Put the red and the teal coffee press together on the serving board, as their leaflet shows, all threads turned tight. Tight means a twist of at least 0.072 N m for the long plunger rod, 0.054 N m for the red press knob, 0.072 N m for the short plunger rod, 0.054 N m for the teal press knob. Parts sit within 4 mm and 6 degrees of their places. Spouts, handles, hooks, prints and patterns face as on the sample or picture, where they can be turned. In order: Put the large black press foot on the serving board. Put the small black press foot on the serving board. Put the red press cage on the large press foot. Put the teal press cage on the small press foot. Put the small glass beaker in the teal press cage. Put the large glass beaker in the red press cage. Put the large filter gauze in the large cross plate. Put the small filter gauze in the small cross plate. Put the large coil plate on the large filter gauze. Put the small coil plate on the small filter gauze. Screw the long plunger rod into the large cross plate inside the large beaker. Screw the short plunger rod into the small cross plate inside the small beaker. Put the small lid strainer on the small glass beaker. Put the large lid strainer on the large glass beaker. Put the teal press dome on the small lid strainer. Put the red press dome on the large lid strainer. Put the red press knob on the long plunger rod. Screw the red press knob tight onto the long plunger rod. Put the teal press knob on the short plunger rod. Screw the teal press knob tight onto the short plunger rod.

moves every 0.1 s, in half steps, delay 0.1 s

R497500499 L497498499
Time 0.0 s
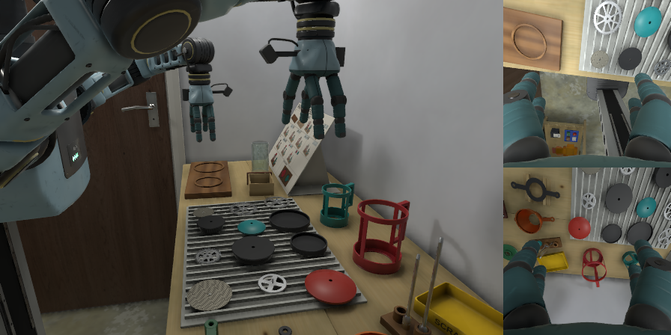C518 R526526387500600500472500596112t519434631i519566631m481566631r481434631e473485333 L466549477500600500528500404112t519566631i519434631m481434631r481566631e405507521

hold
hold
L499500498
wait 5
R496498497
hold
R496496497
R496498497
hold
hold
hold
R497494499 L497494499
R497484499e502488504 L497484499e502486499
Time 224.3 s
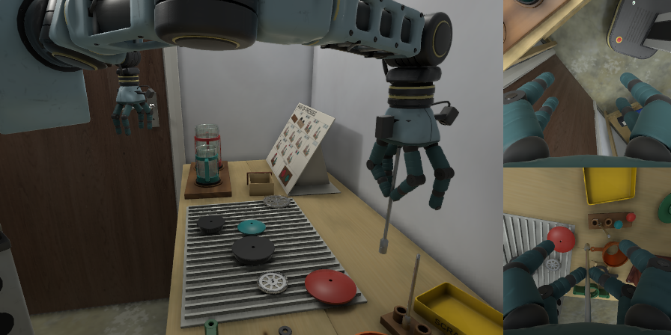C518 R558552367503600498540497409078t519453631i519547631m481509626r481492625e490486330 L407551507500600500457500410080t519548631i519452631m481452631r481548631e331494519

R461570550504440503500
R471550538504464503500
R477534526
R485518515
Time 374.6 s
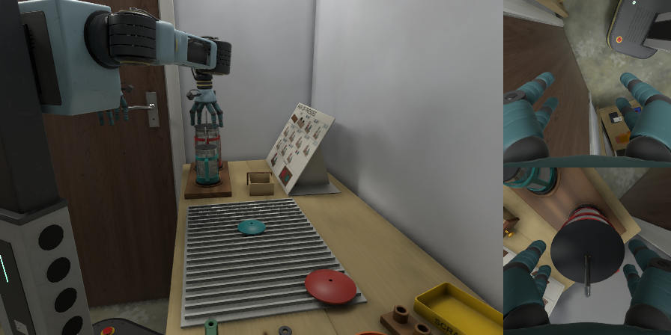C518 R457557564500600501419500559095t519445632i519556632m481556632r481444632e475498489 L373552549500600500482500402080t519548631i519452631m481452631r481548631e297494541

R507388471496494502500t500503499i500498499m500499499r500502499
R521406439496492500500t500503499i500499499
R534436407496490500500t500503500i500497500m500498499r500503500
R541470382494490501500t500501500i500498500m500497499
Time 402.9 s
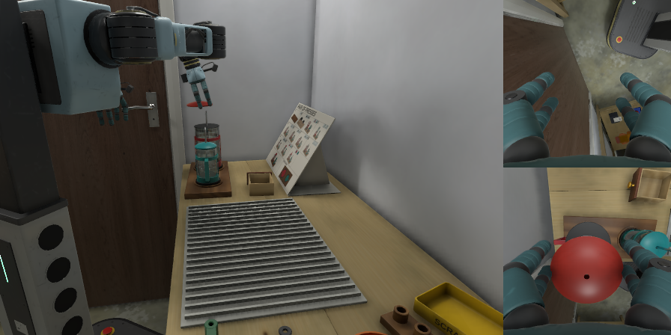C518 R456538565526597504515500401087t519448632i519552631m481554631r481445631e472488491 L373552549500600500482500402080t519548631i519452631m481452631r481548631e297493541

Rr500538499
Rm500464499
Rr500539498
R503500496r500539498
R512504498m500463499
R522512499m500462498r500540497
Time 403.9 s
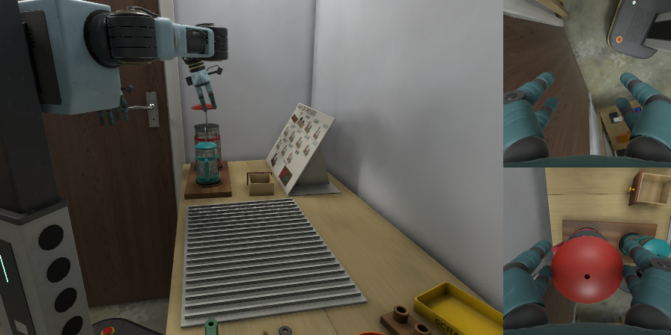C518 R461542565525597503516499401087t519448632i519552631m481554631r481446631e474489491 L373552549500600500482500402080t519548631i519452631m481452631r481548631e297493541

R507520496m500460498r500542497
R503520496
R501520497m500459497
R501520497
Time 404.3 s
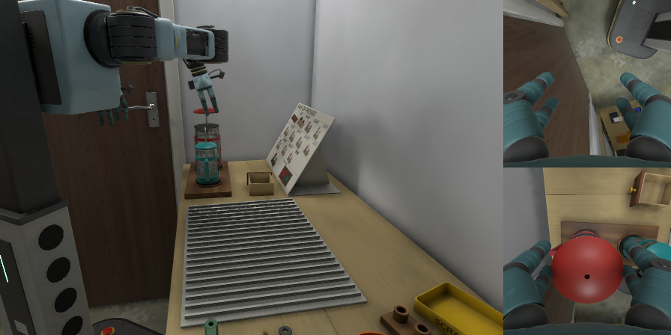C518 R462545565525597503516499401087t519448632i519552631m481554631r481446631e474490490 L373552549500600500482500402080t519548631i519452631m481452631r481548631e297493541

R501514497r500543497
Rm500458497
hold
hold
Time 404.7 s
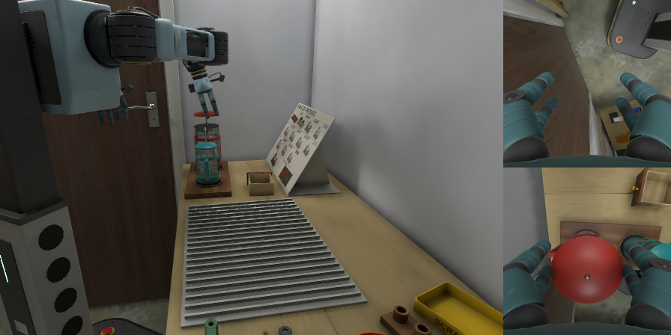C518 R462548565525597503516499401087t519448632i519552631m481554631r481446631e474492490 L373552549500600500482500402080t519548631i519452631m481452631r481548631e297493541

R500514496503502501500m500457497
R501528497r500544496
R501540497
R501542497m500456496
R500540496
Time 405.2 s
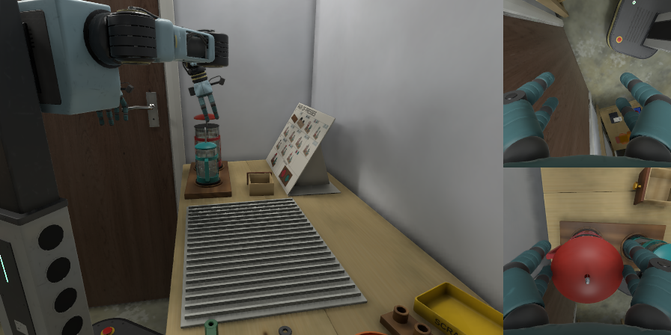C518 R462552565525597504515500401087t519448632i519552631m481554631r481446631e474494490 L373551549500600500482500402080t519548631i519452631m481452631r481548631e297493541

R500532496r500545496
R500520496
R501510497m500455496
R501502497
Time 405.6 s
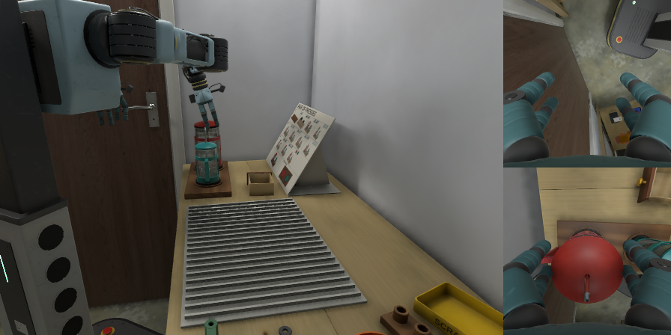C518 R462558565525597504515500401087t519448632i519552631m481554631r481446631e473496490 L373552549500600500482500402080t519548631i519452631m481452631r481548631e297493541

hold
hold
Rt500487500i500513500m500466505r500533505
Ri500514500m500471507r500529507
Rt500490499m500474507r500526507
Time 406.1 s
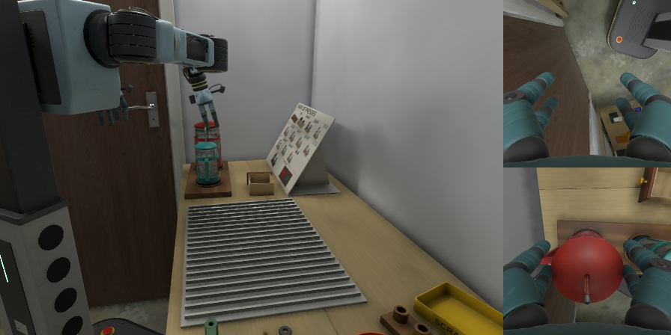C518 R462558565525597504515500401094t519444632i519555632m481554632r481446632e473497490 L373552549500600500482500402080t519548631i519452631m481452631r481548631e297493541

Rm500476505r500524505
Rm500478504r500522504
Rt500499500m500481504r500520504
Rm500483503r500518503
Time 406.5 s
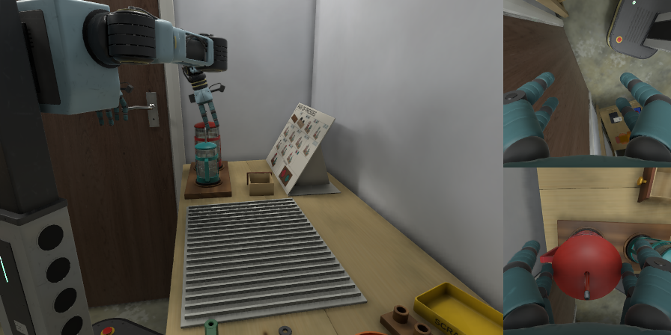C518 R462557565525597504515500401112t519434631i519566631m481555636r481444636e473496490 L373551549500600500482500402080t519548631i519452631m481452631r481548631e297493541

Rm500485503r500516503
Rm500487502r500514502
Rm500489501r500512501
Rm500491501r500509501
Rm500493501r500507501
Rm500495500r500505500
Rm500497500r500503500
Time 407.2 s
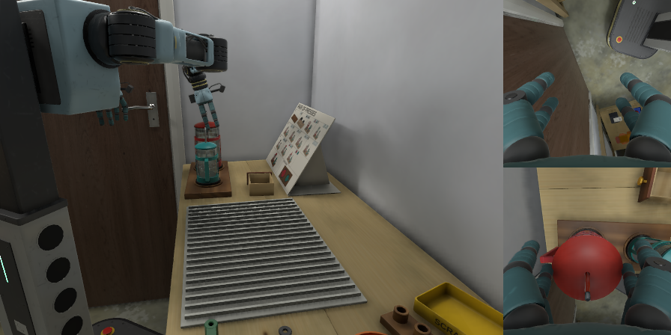C518 R462558565525597504515500401112t519434631i519566631m481556635r481444635e473496490 L373552549500600500482500402080t519548631i519452631m481452631r481548631e297493541

Rm500498500r500502500
Rm500500499r500500499
Rm500502499r500498499
Rm500503499r500497499
